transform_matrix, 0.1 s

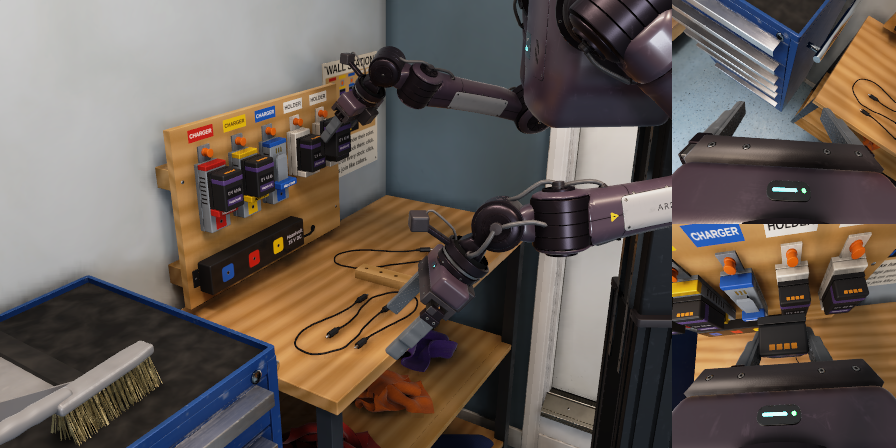R 510 -325 345, 57 -35 -75, -52 -85 0, 56. L 367 306 225, 65 -1 -76, 1 -100 1, 110. Base. Camera 363 1141 719, 10 -92 -37, -100 -9 -3
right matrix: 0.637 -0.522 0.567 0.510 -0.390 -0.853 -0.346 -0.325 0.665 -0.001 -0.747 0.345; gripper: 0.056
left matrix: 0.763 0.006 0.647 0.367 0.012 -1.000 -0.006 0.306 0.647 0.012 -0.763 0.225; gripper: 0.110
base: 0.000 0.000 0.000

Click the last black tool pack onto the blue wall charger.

right matrix: 0.639 -0.514 0.572 0.556 -0.382 -0.858 -0.345 -0.306 0.668 0.001 -0.744 0.357; gripper: 0.046
left matrix: 0.763 0.006 0.646 0.367 0.013 -1.000 -0.006 0.307 0.646 0.013 -0.763 0.224
